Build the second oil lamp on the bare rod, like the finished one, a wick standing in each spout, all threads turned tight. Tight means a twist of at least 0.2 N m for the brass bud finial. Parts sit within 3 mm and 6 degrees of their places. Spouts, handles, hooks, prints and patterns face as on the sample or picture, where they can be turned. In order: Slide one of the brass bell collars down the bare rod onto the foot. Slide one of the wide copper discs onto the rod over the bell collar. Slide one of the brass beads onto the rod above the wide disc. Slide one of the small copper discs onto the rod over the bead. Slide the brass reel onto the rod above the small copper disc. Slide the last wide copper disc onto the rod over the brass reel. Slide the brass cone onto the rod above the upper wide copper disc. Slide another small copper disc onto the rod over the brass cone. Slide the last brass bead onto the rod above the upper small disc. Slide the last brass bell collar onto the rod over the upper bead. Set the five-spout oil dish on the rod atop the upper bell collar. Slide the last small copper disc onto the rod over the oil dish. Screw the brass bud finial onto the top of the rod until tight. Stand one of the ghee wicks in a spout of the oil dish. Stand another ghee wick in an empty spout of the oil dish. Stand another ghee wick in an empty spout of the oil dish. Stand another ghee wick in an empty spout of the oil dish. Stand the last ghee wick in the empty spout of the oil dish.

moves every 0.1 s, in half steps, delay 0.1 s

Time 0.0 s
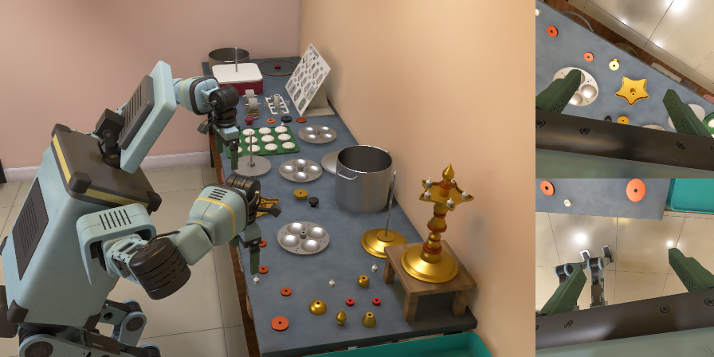C531 R487724516499600500546500411110e449671450 L469711622499600500455500589110e409672668

hold
R500496500 L500496500e504504502
R500484500e496482500 L498484499e509508504
R500470500e493466501 L498470499e512504503
R498458499501500498500e493458501 L500458500e512494499
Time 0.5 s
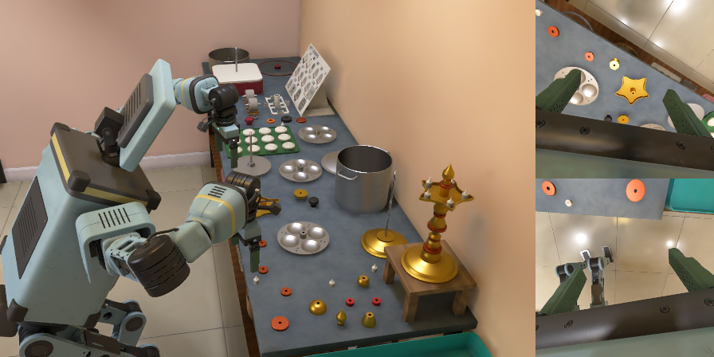C531 R487721516499600500546500411110e448667450 L469708622499600500455500589110e411673669

R498448499e492450503 L500446500501500498500e510482493
R500450500e494450504 L499450497e505476494
R500454500e496452505 L498454499e503474493
R500458500e495454502 L500458500e503472493
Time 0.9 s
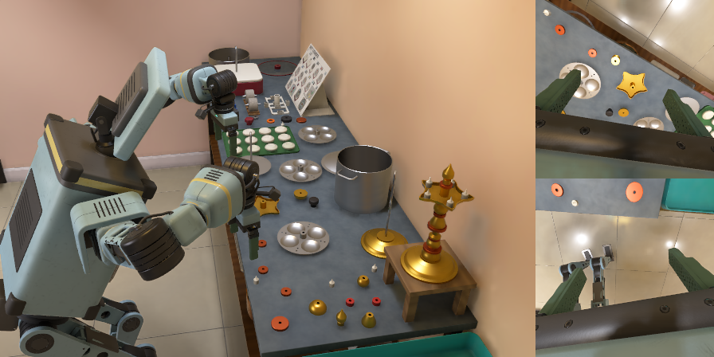C531 R486711516500600500545500411110e447659450 L468698622500600500455500589110e412669668

R500460500e495454502 L500460500e501470494
R500460500e497454503 L500462500e501470494
R500460500e497454503 L500460500e501470494
R500460500e495454502 L500462500e499468493
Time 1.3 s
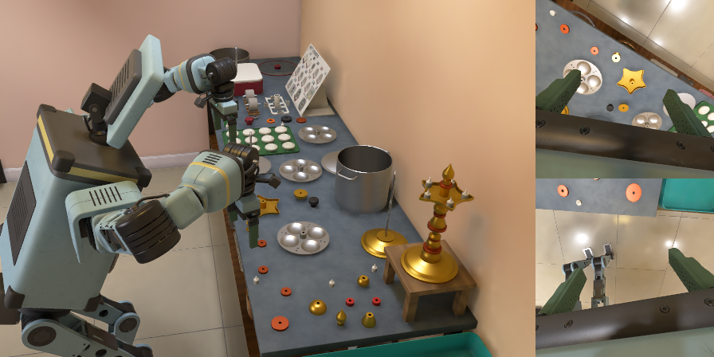C531 R486700516500600500546500411110e445646451 L468687622500600500455500589110e412661666

R500462500e495454502 L500464500e499470493
R500466500e497454503 L500468500e499474493
R502474501e500454504 L502476501e499476493
R502490501499500502500e503466503 L502492501499500502500e500488496
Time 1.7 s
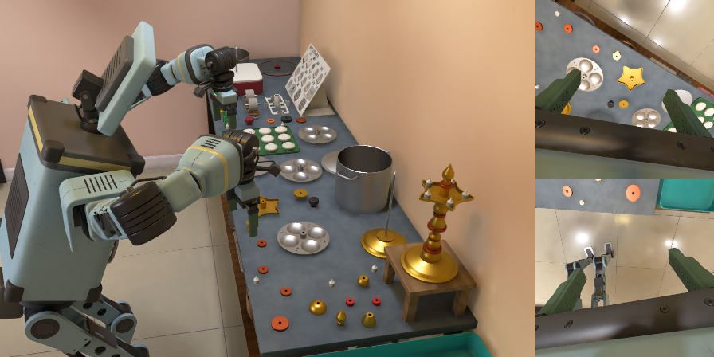C531 R486693516500600500546500411110e445636451 L469680622500600500455500589110e412655665

R502502501 L502502501e503502497
hold
L500498500
hold
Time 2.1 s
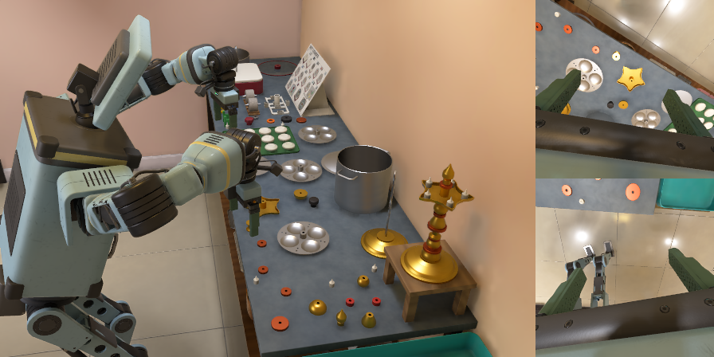C531 R487693517499600500546500411110e445634452 L469680622499600499455500589110e412656665

hold
B501500498
B503500492
B506501482
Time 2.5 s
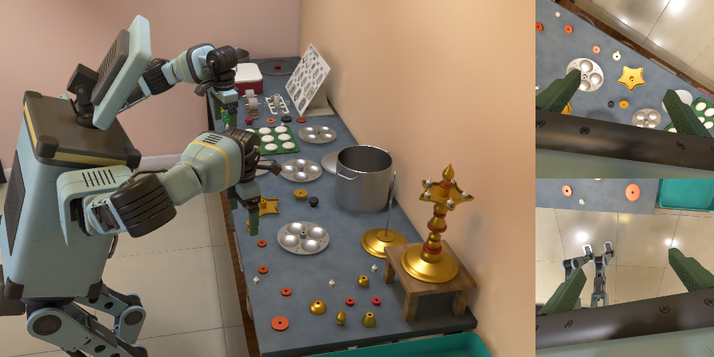C531 R487693516499600500545500411110e445634452 L469680622500600499455500589110e412655664

B509502472
B511502464
B514502456
B517502448
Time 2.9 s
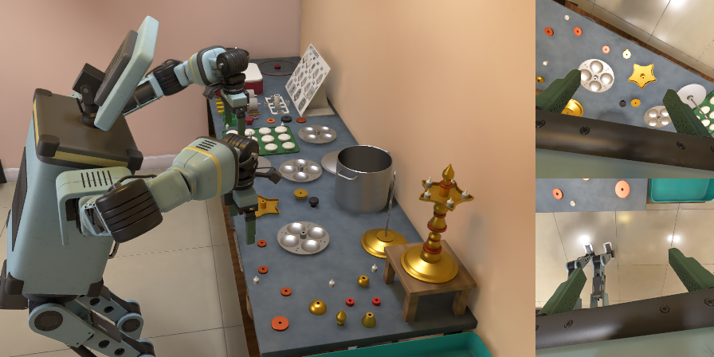C531 R485693505499600500535500406110e437634446 L480680612500600500465500594110e428655661

B519502441
B521503435
B523503430
B524503426
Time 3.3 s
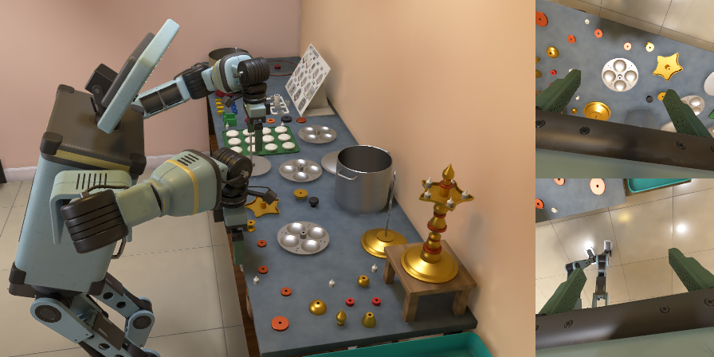C531 R482693489499600500518500402110e426634440 L494680596499600500482500598110e448655654

B525503424
B526502422
L500500500 B526502420
B526503420
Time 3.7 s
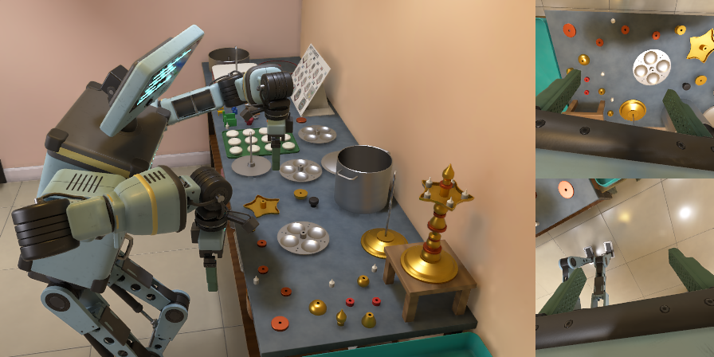C531 R470693466499600500492500400110e401634433 L511680565499600500509500600110e485655631

B525503422
B524503425
B523502428
B522502433
